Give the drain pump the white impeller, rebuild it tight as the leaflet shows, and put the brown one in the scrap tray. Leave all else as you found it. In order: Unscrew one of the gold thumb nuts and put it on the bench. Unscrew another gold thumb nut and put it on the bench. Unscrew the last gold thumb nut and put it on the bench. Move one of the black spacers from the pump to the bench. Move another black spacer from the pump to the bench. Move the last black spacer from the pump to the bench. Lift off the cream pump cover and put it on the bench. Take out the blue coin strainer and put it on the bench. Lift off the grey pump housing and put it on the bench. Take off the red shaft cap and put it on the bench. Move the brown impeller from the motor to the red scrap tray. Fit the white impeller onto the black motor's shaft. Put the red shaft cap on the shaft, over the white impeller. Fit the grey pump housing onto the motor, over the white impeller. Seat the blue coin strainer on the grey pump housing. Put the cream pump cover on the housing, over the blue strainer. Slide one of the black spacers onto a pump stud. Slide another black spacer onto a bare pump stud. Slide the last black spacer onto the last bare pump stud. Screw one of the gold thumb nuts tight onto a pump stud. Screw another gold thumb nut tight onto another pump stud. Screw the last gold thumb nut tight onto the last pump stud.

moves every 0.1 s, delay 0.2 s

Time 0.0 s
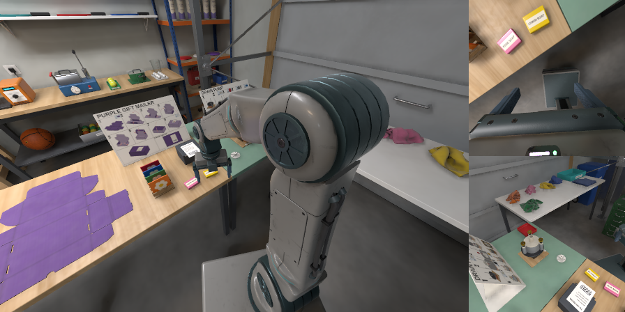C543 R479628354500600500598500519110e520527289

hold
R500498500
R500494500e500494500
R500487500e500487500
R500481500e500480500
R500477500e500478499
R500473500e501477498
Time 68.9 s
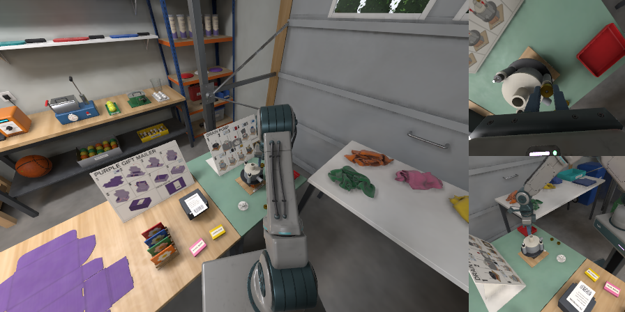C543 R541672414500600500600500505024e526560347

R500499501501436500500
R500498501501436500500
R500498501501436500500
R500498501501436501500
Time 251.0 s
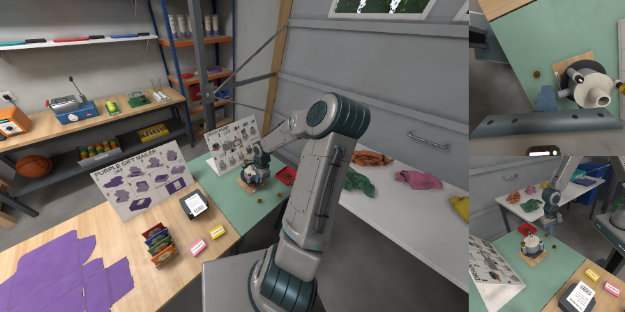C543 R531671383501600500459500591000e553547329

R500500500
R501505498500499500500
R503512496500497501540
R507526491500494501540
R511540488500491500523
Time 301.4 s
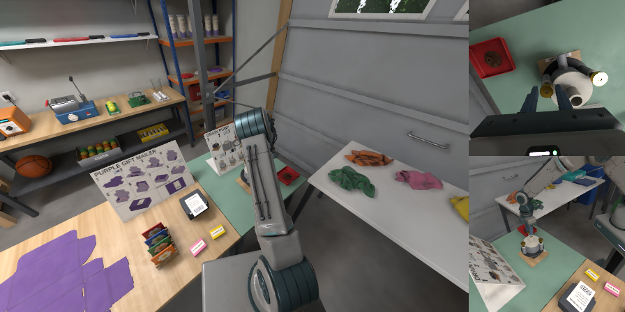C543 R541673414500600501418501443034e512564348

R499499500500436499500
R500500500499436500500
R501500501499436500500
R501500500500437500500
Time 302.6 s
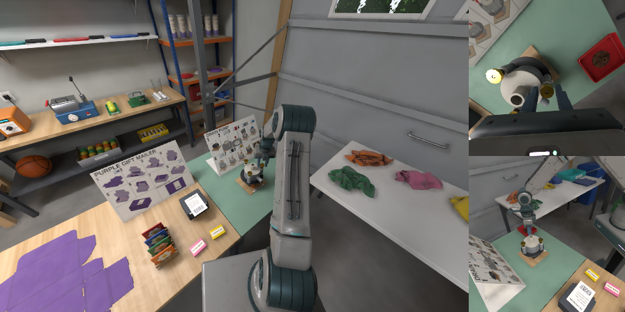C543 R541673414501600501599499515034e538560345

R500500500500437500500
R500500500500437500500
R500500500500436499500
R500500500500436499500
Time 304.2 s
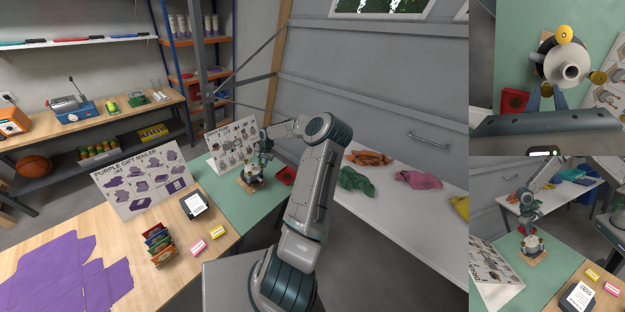C543 R541673414501600501414500552024e563567344

R499500499500562501500
R499500499500564501500
R499500500500564501500
R499501500500564501500
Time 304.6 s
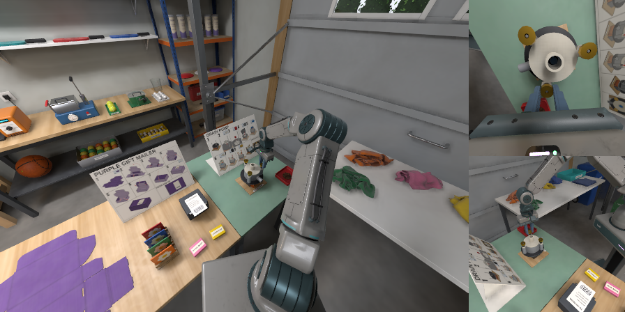C543 R541673414501600501465499594024e558564344

R499501500500565501500
R499501500500564501500
R500501500500564501500
R500501500500564501500
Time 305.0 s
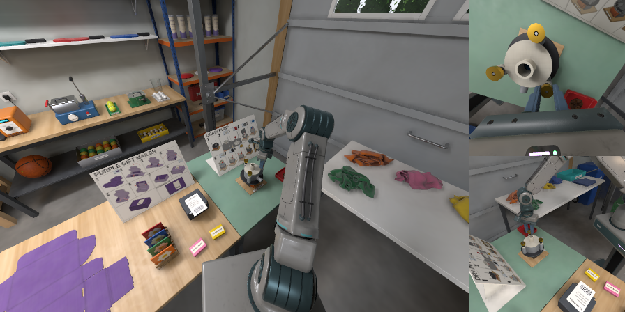C543 R541673414501600501552499585024e549561345

R500501500500564501500
R500501500500564501500
R500501500500564501500
R500501500500564501500
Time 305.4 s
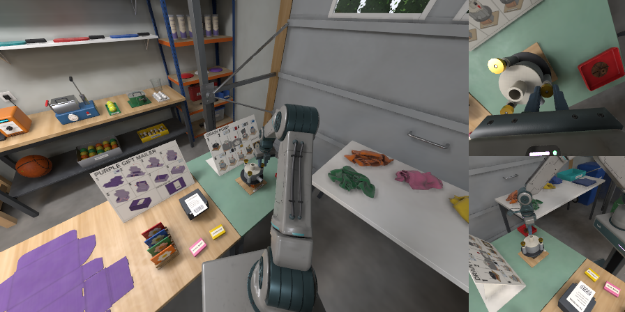C543 R541673414501600501599499513024e540560345

R500501500500563501500
R500501500500563501500e482502503
R500501500500564501500
R500502500500564501500
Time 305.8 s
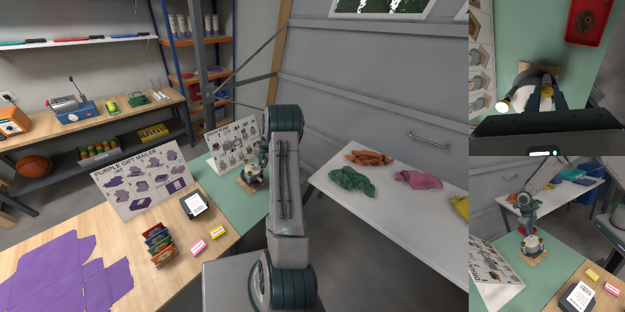C543 R541673414501600501572500431024e531560346

R501502500500564500500
R501502500500564500500
R501502500500564500500
R501502499501564500500
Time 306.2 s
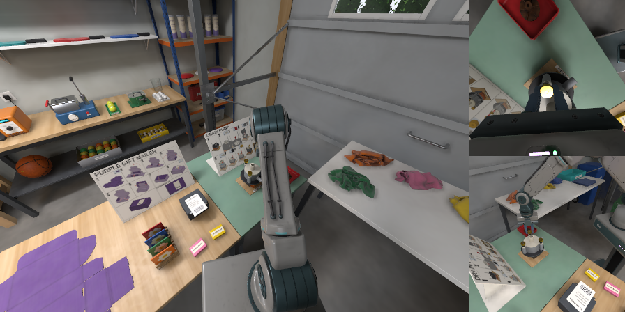C543 R541673414501600500491501400024e522561347

R501502499501564500500
R501502499500558500500
R501502499500536500500
R501502499500514500500
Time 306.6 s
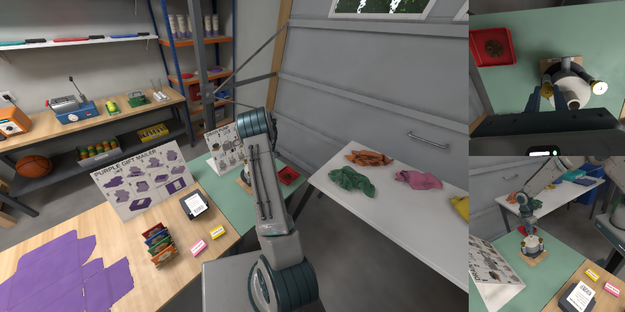C543 R541673414500600501417501445024e513564348

hold
hold
R500500500500500500500
hold
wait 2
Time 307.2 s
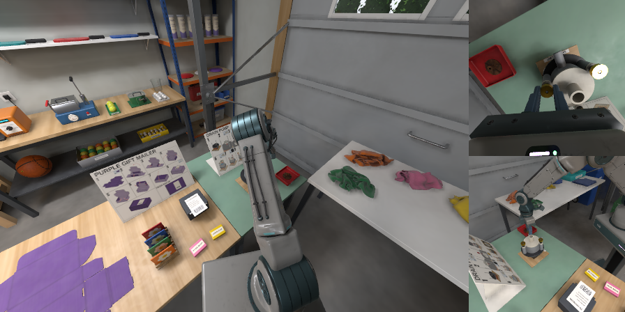C543 R541673414500600501406501465024e510565348

R500500500500499500510
hold
R500500500500500500500
hold
R500500500500497500500
R501501499500478500500
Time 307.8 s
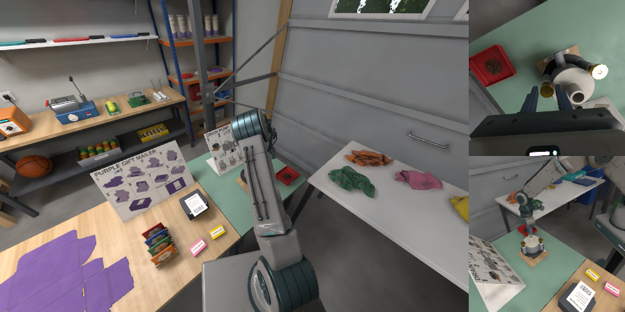C543 R541673414500600501407501464034e510565348

R501501499500455500500
R501501499500441500500
R500500500500438499500
R500500500500438499500
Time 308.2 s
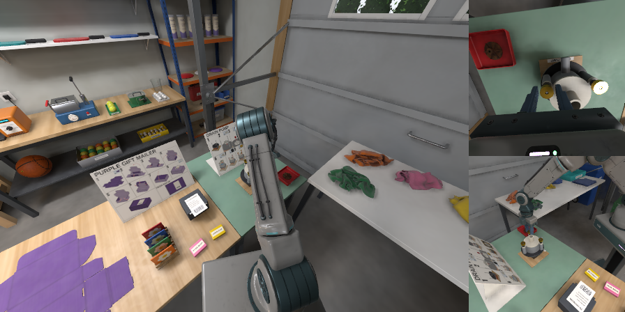C543 R541673414500600501428501430034e513564348

R500500500500438500500
R500500500499438500500
R500499500500438500500
R499500500500438500500
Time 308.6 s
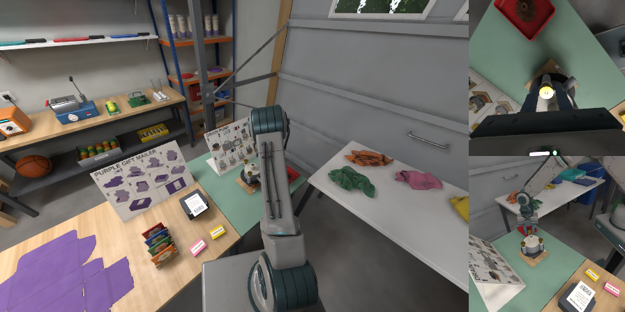C543 R541673414501600501508501400034e521561347

R500500500500438500500
R500500500500438499500
R500499500500438499500
R500499500500438500500
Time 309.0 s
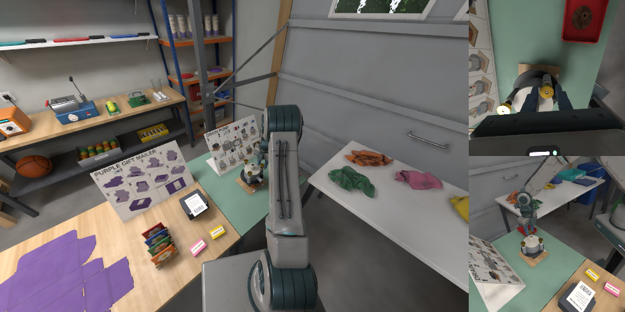C543 R541674414500600501581500442034e530560346

R501499500500438500500
R501500500500439499500
R500500500500438499500
R499500500500438500500
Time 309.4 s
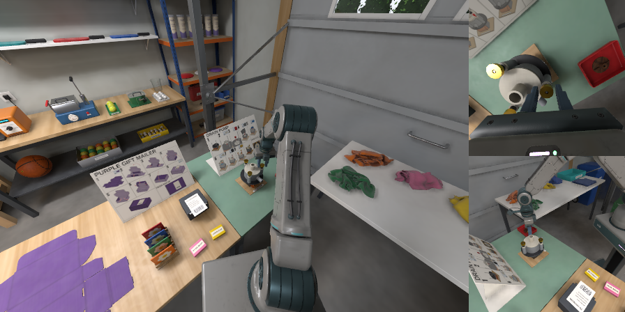C543 R541673414500600501597499525034e539560345

R500500500500441500500
R500500500500460500500
R499500500500483499466
R499500500
